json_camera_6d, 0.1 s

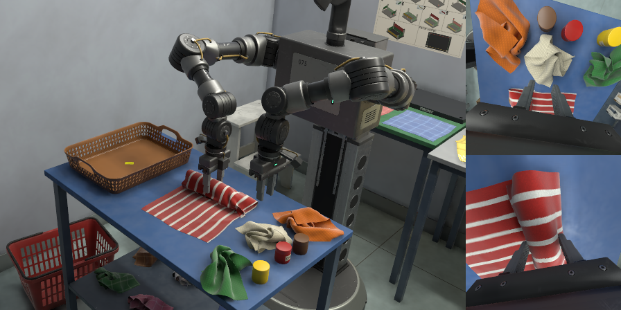R -65 100 1744, -7 88 46, 59 -34 73, 59. L 94 112 1529, -6 88 47, -69 30 -66, 34. Base. Camera 947, 7 -88 -47
{"right": {"position": [-0.065, 0.100, 1.744], "rotation": [-0.801, -0.328, 0.501, 0.594, -0.335, 0.731], "gripper": 0.059}, "left": {"position": [0.094, 0.112, 1.529], "rotation": [0.724, 0.364, -0.586, -0.687, 0.300, -0.662], "gripper": 0.034}, "base": [0.000, 0.000, 0.000]}

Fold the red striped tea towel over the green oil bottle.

{"right": {"position": [-0.068, 0.101, 1.741], "rotation": [-0.801, -0.323, 0.503, 0.598, -0.434, 0.674], "gripper": 0.049}, "left": {"position": [0.094, 0.112, 1.529], "rotation": [0.724, 0.364, -0.586, -0.687, 0.301, -0.662], "gripper": 0.034}, "base": [0.000, 0.000, 0.000]}
